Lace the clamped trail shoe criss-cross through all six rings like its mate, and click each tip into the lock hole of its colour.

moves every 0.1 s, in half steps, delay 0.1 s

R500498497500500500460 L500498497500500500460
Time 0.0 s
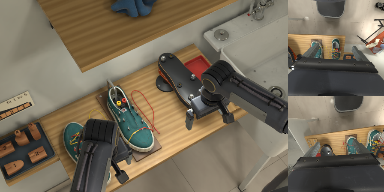C559 R547754384500600500411500454110e602683328 L475748339500600500411500454110e465681262

R492502494500500500460 L496502498504506499460
R478506491500500500460 L489508500509514497460
R452514485500502500500 L476520501516528496460
R428522480500502500460 L466530502524544494460
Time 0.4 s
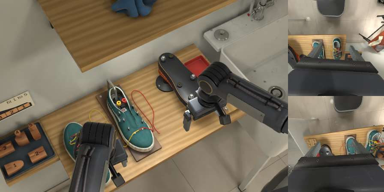C559 R544755383500600500411500454099e601683329 L473749340502600504408503460083e464681260

R409526474500502503460 L456534503531554489460
R403528471500502503460 L453536503534558490461
R399530469500502503460 L453538503536562491500
R396532469499502501467 L453540503536564491500
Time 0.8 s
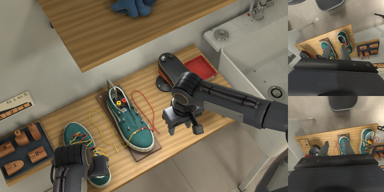C559 R525761378499600500411499455041e593684338 L464757341514596523401514501025e464682252

R400530471499502501500 L453538503534562490500
R400530471500502503500 L455538505534560490500
R404528472500504503500 L456536503534560492500
R403530471 L456536503534562492500
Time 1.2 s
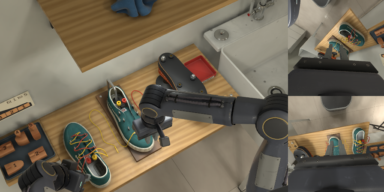C559 R505767373499600499410498457016e578687348 L455765342533588535411517542022e462682254

R402530472500502503500 L455538505536562491500
R406528474500502503500 L455538505536560491500
R424522478500502503500 L465530503528548492500
R447516482 L476520501520536495500
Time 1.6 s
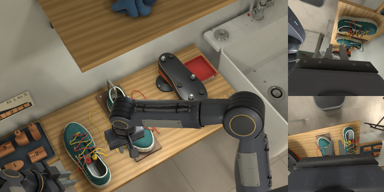C559 R485774367498600499409497459016e560692353 L445773343554576536438507578022e453686269

R472508491 L489510500513522499500
R490502496
hold
R504498499
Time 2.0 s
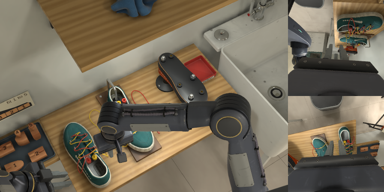C559 R476777365497600499409497459016e552695354 L441776343563571533454500589022e447690275

hold
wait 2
R506498500 L504498499
L506496497
R504498499
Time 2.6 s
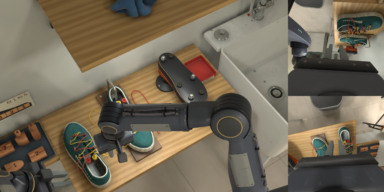C559 R477776365497600499409497459016e553695353 L441776343562571533453500588022e447690274

hold
hold
hold
B506494502
B516484504
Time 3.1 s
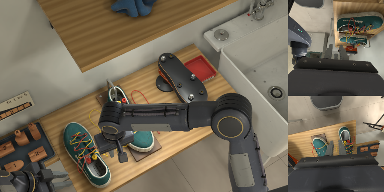C559 R477776365497600499409497459016e553695353 L442776343562571533453500588022e447690274

B527473508
L505500509 B534465510
B540460511
B540459511
